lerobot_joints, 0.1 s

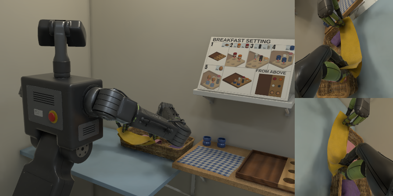R joints 57 32 -61 84 75 -57 -36, 561 -83 137, 18 -1 -98, 30 95 5, 0, tips 15 38 124, 22 51 126, 4 52 125, -13 47 121, -28 49 110. L joints 66 40 -76 82 90 -48 -42, 564 127 135, 18 0 -98, -29 96 -5, 0, tips 14 -37 125, 22 -50 126, 4 -51 126, -12 -47 122, -28 -49 109. Torso joints 473. Base. Camera -708 -872 707, 81 53 -23, 55 -83 2
{"right_j1.pos": 57.2, "right_j2.pos": 32.0, "right_j3.pos": -61.0, "right_j4.pos": 83.5, "right_j5.pos": 74.7, "right_j6.pos": -57.0, "right_j7.pos": -36.3, "right_grip.pos": 0, "right_thumb_x.pos": 14.9, "right_thumb_y.pos": 38.0, "right_thumb_z.pos": 124.5, "right_index_x.pos": 21.7, "right_index_y.pos": 51.0, "right_index_z.pos": 125.9, "right_middle_x.pos": 4.5, "right_middle_y.pos": 51.7, "right_middle_z.pos": 125.0, "right_ring_x.pos": -12.9, "right_ring_y.pos": 47.3, "right_ring_z.pos": 121.4, "right_little_x.pos": -27.9, "right_little_y.pos": 48.8, "right_little_z.pos": 109.5, "left_j1.pos": 66.1, "left_j2.pos": 39.7, "left_j3.pos": -75.6, "left_j4.pos": 82.4, "left_j5.pos": 89.5, "left_j6.pos": -48.4, "left_j7.pos": -42.3, "left_grip.pos": 0, "left_thumb_x.pos": 14.1, "left_thumb_y.pos": -37.2, "left_thumb_z.pos": 125.2, "left_index_x.pos": 22.0, "left_index_y.pos": -50.1, "left_index_z.pos": 125.6, "left_middle_x.pos": 3.8, "left_middle_y.pos": -51.4, "left_middle_z.pos": 125.6, "left_ring_x.pos": -12.4, "left_ring_y.pos": -47.0, "left_ring_z.pos": 122.1, "left_little_x.pos": -28.0, "left_little_y.pos": -49.1, "left_little_z.pos": 109.3, "t1.pos": 472.5, "forward.pos": 0.0, "left.pos": 0.0, "turn_left.pos": 0.0}

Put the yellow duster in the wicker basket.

{"right_j1.pos": 59.3, "right_j2.pos": 28.6, "right_j3.pos": -59.5, "right_j4.pos": 75.5, "right_j5.pos": 75.1, "right_j6.pos": -54.0, "right_j7.pos": -44.1, "right_grip.pos": 0, "right_thumb_x.pos": 19.6, "right_thumb_y.pos": 72.9, "right_thumb_z.pos": 105.8, "right_index_x.pos": 18.6, "right_index_y.pos": 30.3, "right_index_z.pos": 115.3, "right_middle_x.pos": 4.9, "right_middle_y.pos": 41.9, "right_middle_z.pos": 120.0, "right_ring_x.pos": -12.7, "right_ring_y.pos": 47.5, "right_ring_z.pos": 122.0, "right_little_x.pos": -27.8, "right_little_y.pos": 48.8, "right_little_z.pos": 109.5, "left_j1.pos": 67.0, "left_j2.pos": 35.8, "left_j3.pos": -73.7, "left_j4.pos": 75.2, "left_j5.pos": 88.5, "left_j6.pos": -46.2, "left_j7.pos": -47.0, "left_grip.pos": 0, "left_thumb_x.pos": 19.8, "left_thumb_y.pos": -75.7, "left_thumb_z.pos": 105.5, "left_index_x.pos": 17.9, "left_index_y.pos": -27.9, "left_index_z.pos": 114.8, "left_middle_x.pos": 4.8, "left_middle_y.pos": -41.1, "left_middle_z.pos": 120.3, "left_ring_x.pos": -12.4, "left_ring_y.pos": -46.7, "left_ring_z.pos": 122.0, "left_little_x.pos": -27.9, "left_little_y.pos": -49.0, "left_little_z.pos": 109.3, "t1.pos": 472.6, "forward.pos": 0.0, "left.pos": 0.0, "turn_left.pos": 0.0}
